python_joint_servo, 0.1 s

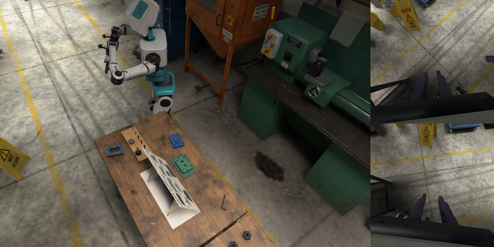R joints 77 35 -58 124 -106 111 70, 428 -123 1048, 34 6 -94, 15 -99 0, 40. L joints 97 39 -72 121 -93 101 72, 428 125 1089, 33 -5 -94, -15 -99 0, 29. Torso joints 383. Base. Camera 35 1820 2310, -11 -66 -75, -99 12 4
right.servo_j([1.339, 0.605, -1.009, 2.168, -1.853, 1.934, 1.227])
right.gripper.move(0.040)
left.servo_j([1.687, 0.685, -1.250, 2.119, -1.619, 1.763, 1.255])
left.gripper.move(0.029)
torso.move(0.383)
base.move(0.000, 0.000, 0.000)

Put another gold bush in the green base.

right.servo_j([1.340, 0.604, -1.009, 2.172, -1.854, 1.935, 1.231])
left.servo_j([1.688, 0.687, -1.250, 2.121, -1.618, 1.764, 1.256])
base.move(0.059, 0.004, 0.120)
